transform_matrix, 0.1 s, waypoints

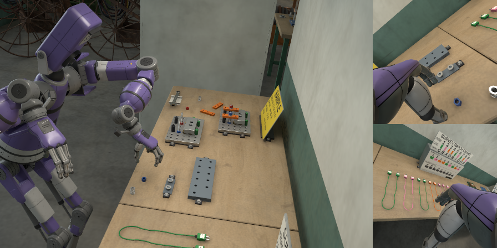R 375 -406 318, 0 0 -100, 92 -38 0, 96, tips 15 -12 123, 21 106 124, 4 106 125, -13 107 122. L 482 13 84, 0 0 -100, -99 -17 0, 64, tips 15 -7 124, 24 -86 125, 7 -87 125, -10 -41 66. Base. Camera 963 -1136 954, -24 84 -48, 95 31 7
right matrix: 0.383 0.924 0.001 0.375 0.924 -0.383 0.003 -0.406 0.003 0.000 -1.000 0.318; gripper: 0.096; thumb: 0.015 -0.012 0.123; index: 0.021 0.106 0.124; middle: 0.004 0.106 0.125; ring: -0.013 0.107 0.122
left matrix: 0.171 -0.985 -0.001 0.482 -0.985 -0.171 0.002 0.013 -0.002 0.001 -1.000 0.084; gripper: 0.064; thumb: 0.015 -0.007 0.124; index: 0.024 -0.086 0.125; middle: 0.007 -0.087 0.125; ring: -0.010 -0.041 0.066
base: 0.000 0.000 0.000

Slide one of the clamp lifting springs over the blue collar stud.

right matrix: 0.382 0.924 0.002 0.375 0.924 -0.382 0.004 -0.406 0.004 0.001 -1.000 0.319
left matrix: 0.174 -0.985 -0.002 0.475 -0.985 -0.174 0.002 -0.039 -0.002 0.002 -1.000 0.080; gripper: 0.065; thumb: 0.015 -0.006 0.124; index: 0.024 -0.085 0.125
